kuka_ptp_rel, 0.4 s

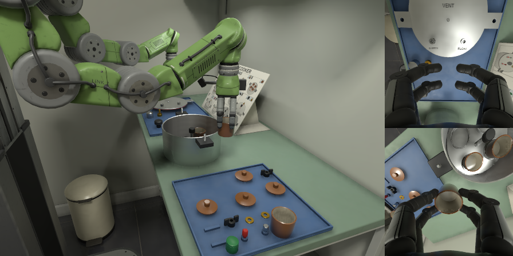R joints -17 6 55 55 112 156 67, 538 -60 178, 1 -1 -100, 46 89 0, 37, tips 19 -26 146, 18 26 146, -18 27 146, -18 -28 146. L joints 38 22 45 38 131 133 -88, 503 531 146, 0 0 -100, 100 -1 0, 24, tips 18 20 131, 18 -20 131, -18 -20 131, -18 20 131. Torso joints 777. Base. Camera 225 -689 465, 28 87 -41, 95 -31 -1

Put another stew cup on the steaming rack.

R: PTP_REL {A1 -13.15, A2 -0.43, A3 -2.10, A4 4.22, A5 -5.85, A6 6.30, A7 14.78}
R: GRIP(21.7)
L: GRIP(24.2)
